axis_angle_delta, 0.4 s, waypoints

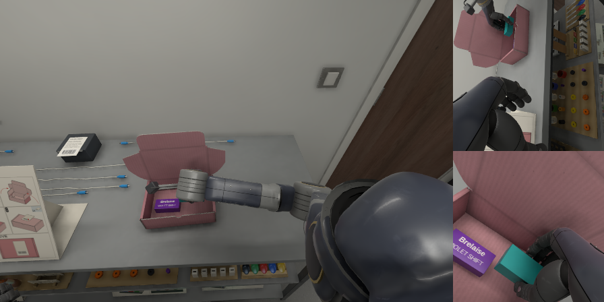R 491 -147 926, 2 4 -100, 90 -43 -1, 31, tips 16 24 124, 20 70 125, 4 69 125, -12 68 121, -27 84 111. L 403 349 982, 42 6 -91, -17 99 -1, 67, tips 15 -6 124, 21 -87 125, 4 -87 125, -12 -88 121, -27 -88 109. Base. Head -32 45. Camera 102 -42 1524, 60 -37 -71, -53 -85 0

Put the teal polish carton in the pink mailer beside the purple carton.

right position: 0.0 -0.1 -4.8; rotation: 0.66 -0.62 -0.42 0.4; gripper: 1.6; thumb: 0.1 4.2 -1.9; index: 0.0 -2.6 -0.9; middle: 0.0 -1.3 -0.5; ring: 0.1 -0.6 -0.2; little: -0.1 0.3 -0.1
left position: 0.0 0.0 0.0; gripper: 6.6; thumb: 0.0 0.0 0.0; index: 0.0 0.0 0.0; middle: 0.0 0.0 0.0; ring: 0.0 0.0 0.0; little: 0.0 -0.2 0.0
base: 0.0 0.0 0.0
